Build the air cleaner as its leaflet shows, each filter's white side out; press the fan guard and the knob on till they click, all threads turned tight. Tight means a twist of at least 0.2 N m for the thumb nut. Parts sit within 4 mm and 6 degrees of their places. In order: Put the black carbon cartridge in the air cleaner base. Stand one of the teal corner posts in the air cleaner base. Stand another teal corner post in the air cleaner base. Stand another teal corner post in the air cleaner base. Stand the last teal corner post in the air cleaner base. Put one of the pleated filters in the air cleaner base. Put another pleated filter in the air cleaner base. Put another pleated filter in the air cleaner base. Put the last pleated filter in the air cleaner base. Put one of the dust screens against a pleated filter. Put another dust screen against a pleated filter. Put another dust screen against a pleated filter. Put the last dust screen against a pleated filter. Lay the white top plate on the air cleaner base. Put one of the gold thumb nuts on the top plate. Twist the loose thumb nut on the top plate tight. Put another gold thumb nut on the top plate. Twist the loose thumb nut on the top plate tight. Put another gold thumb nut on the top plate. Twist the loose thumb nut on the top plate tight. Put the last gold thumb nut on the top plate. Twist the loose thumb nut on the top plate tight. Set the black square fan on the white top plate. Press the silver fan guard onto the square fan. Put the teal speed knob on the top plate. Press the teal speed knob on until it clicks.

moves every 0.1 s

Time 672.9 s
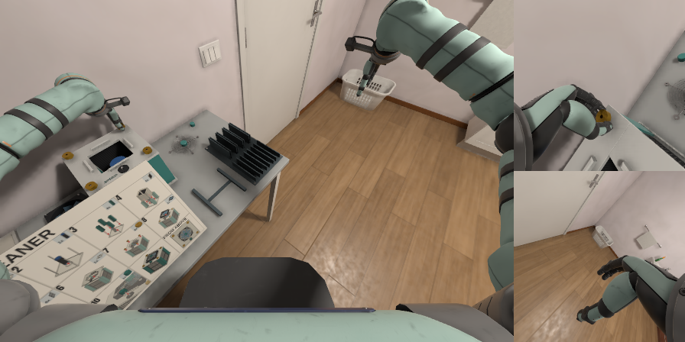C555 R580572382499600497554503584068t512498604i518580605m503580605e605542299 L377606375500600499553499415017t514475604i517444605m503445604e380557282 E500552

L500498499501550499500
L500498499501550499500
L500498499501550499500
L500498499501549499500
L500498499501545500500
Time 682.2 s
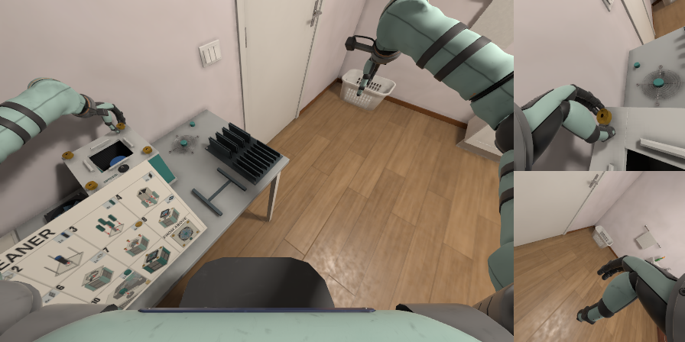C555 R580572382499600497554503584068t512498604i518580605m503580605e605542299 L377606375500600499519499402033t513483604i517437606m503438605e378556278 E500552

L502498500501451500500
L501498500501450500500
L500498500500450500500e521499528
L500498499500450500500
L501497499500450501500
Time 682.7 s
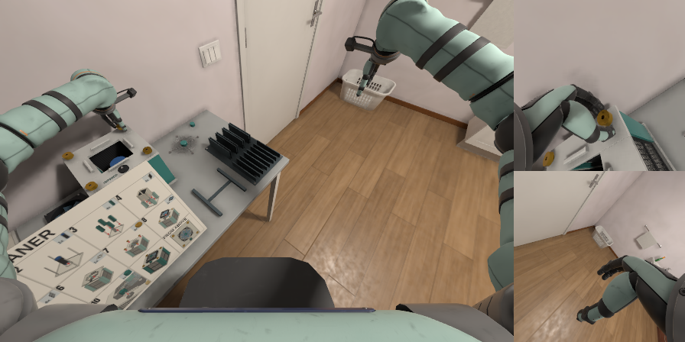C555 R580572382499600497554503584068t512498604i518580605m503580605e605542299 L377606375501600501591499458033t513483604i517437606m503438605e385555288 E500552

L502498499499451501500
L502498498499455501500
L502498498499461500500
L502498497499476500500
hold
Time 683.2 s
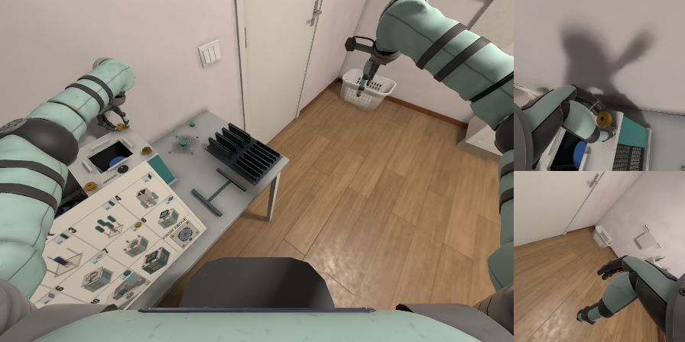C555 R580573381499600497554503584068t512498604i518580605m503580605e604542298 L377606375500600501598500522033t513483604i517437606m503438605e405556304 E500552

hold
hold
Lt500498500i501503500m500503500
L501499498t500495500i501506500m500505500
Li500506500m500505500
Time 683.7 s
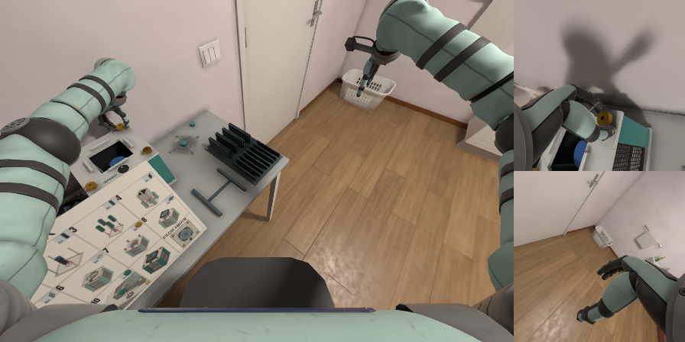C555 R580572381499600497554503584068t512498604i518580605m503580605e605542299 L377606375500600500598500522027t513481604i518441606m503441605e406556304 E500552

Lt500496500i500506500m500505500
Lt500497500i500505500m500504500
L500498497500499500500t500497501
Lt500498499i500503499
Lt501491498i499506498m501503499
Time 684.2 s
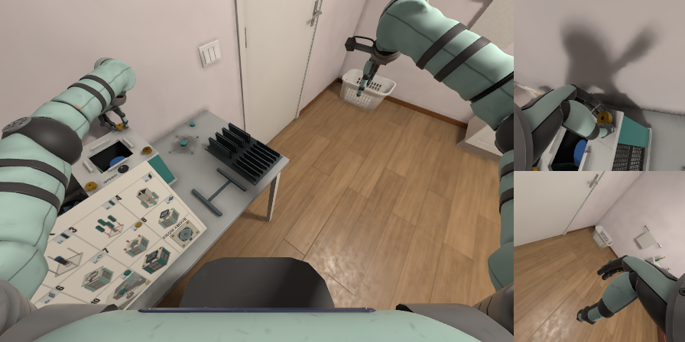C555 R580572381499600497554503584068t512498604i518580605m503580605e605542299 L377606375500600500597500522020t513478604i518445605m503446606e407556305 E500552

Lt501485495i499510497m501505498
Lt501483494i499512496m500505497
Lt501482495i499513496m500507498
L501498497t501482495m500507498
L501498496500502500500
L501498497500515500500t501481494i500513496
L501499497500529500500t501483495
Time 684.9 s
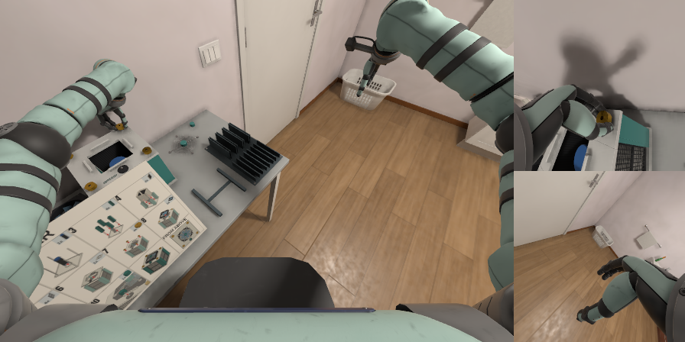C555 R580573381499600497554503584068t512498604i518580605m503580605e605542298 L377606375500600500600500507017t513476604i518446606m503447605e402556302 E500552

L501499496500540500500t501484495i500512496m501506497
L501499497500547499500t500486496i499511497m501505498e460496467
L501499497500550499500t499487496i499510497
L501499497500550499500m500505498
L501499497500550499500
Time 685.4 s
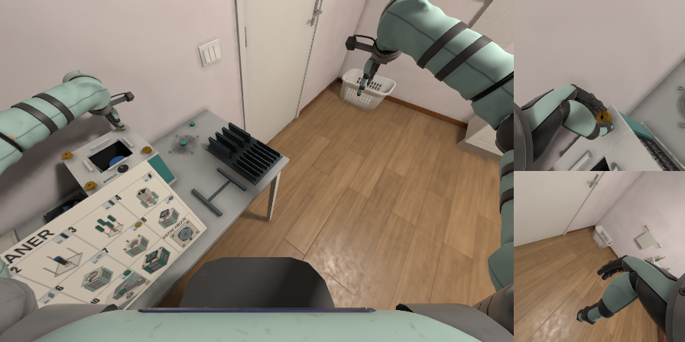C555 R580572381499600497554503584068t512498604i518580605m503580605e605542299 L377606375500600500568500427018t514476604i519445606m504446605e382554285 E500552

L501499497500550499500
L501499497500551500500i499512496
L501498497501551500500m500507498
L500498498501550499500t499487496i498513495m500508497
L500499498500549499500t500486496
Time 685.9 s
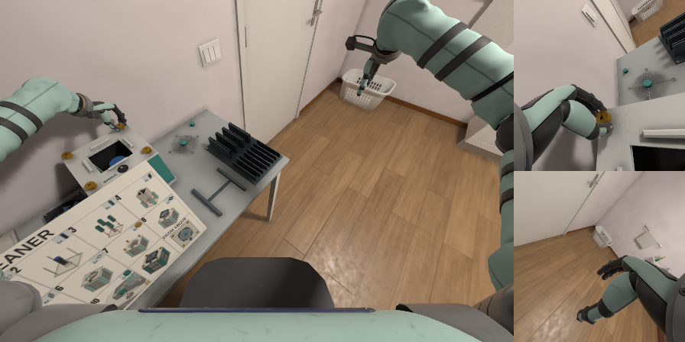C555 R580572381499600497554503584068t512498604i518580605m503580605e605542299 L377606374500600499481499402017t514476604i518445605m503446605e378557278 E500552

L500498498500545500500i499513496m501507497
L500498498501538500500t500484494i499514495m501507497
L501499497501524499500t500483494i499515495
L501498497500509500500t499482494
hold
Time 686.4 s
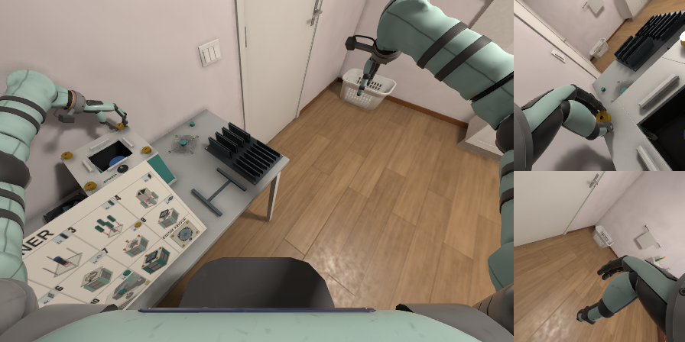C555 R580572381499600497554503584068t512498604i518580605m503580605e605542298 L377606374500600500438500421017t514476604i517446605m503446605e388559290 E500552

hold
Lt500490498i500508498m500504499
Lt500499500i500501500m500501500
Lt500501500i500499500m500499500
Lt500501500i500499500m500499500
Lt500502500i500499500m500498500
Lt500503500i500498500m500498500
Lt500506500i500494499m500493499
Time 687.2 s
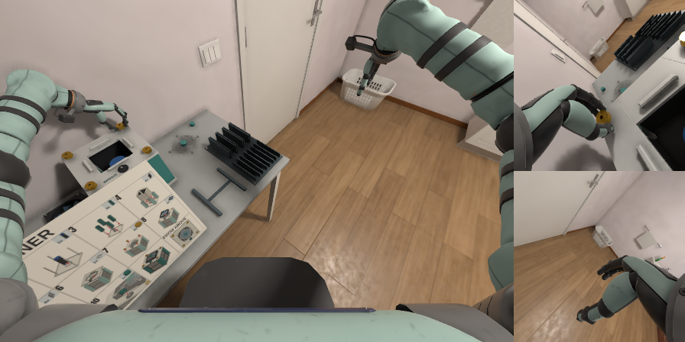C555 R580572381499600497554503584068t512498604i518580605m503580605e605542299 L377606374500600500438500421023t513479604i518442606m503443606e388559290 E500552

Li500494499m501494499
Li500496500
Lt499502500i500499500
hold
hold
L501498498500493500500
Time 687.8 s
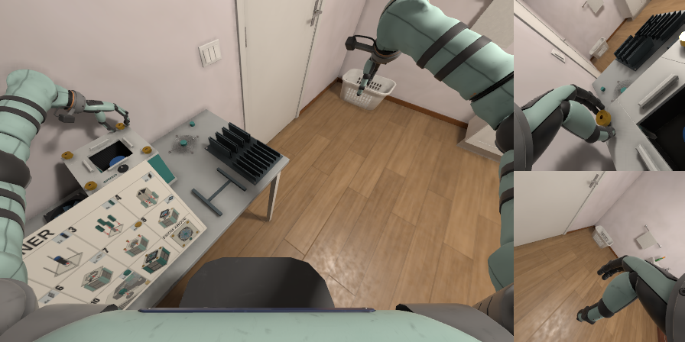C555 R580572381499600497554503584068t512498604i518580605m503580605e605542299 L377606374500600500438500421034t513484604i518437605m504437605e388559290 E500552

L500498498500478500500
L500498498500465500500
L501498498501456500500
L502498498501452500500
L503498498501452499500
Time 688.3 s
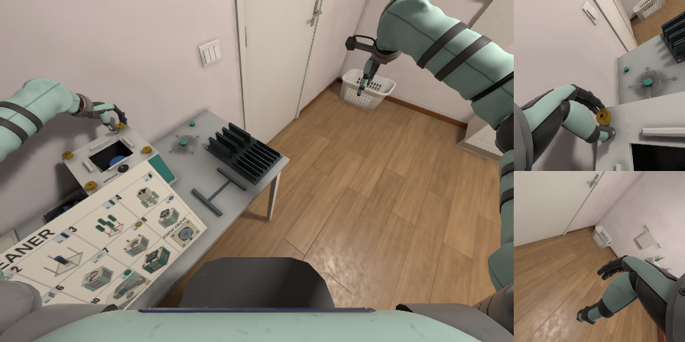C555 R580572381499600497554503584068t512498604i518580605m503580605e605542299 L377606374500600499501499400034t513484604i518437605m504437605e378556278 E500552

L502498500501451499500
L501498500500450500500e511494517
L500497500500450501500
L500497500500450501500
L501498499500450500500
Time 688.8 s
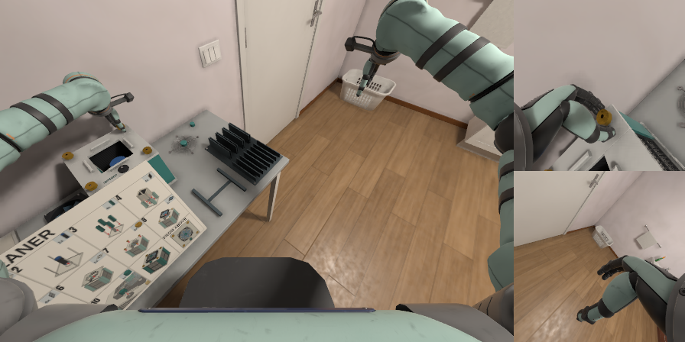C555 R580572382499600497554503584068t512498604i518580605m503580605e605542299 L377606375501600500581500441034t513484604i518437605m504437605e383554286 E500552

L501497499500450501500
L501498498499453501500
L502498498499458501500
L502498498499468501500
L502498497499484500500
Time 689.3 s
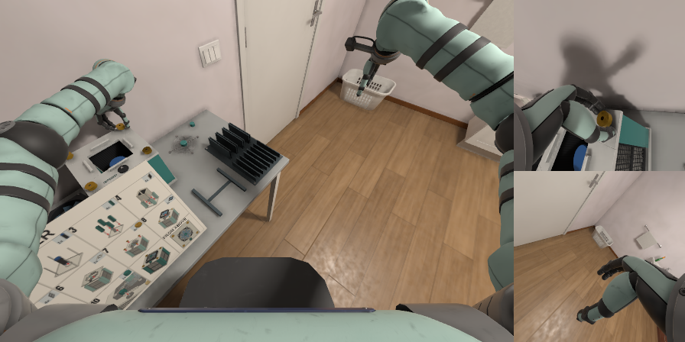C555 R580572381499600497554503584068t512498604i518580605m503580605e605542299 L377606375500600501599500513034t513484604i518437605m504437605e404555303 E500552

hold
hold
hold
Lt500495500i500504500m500504500
Lm500510500
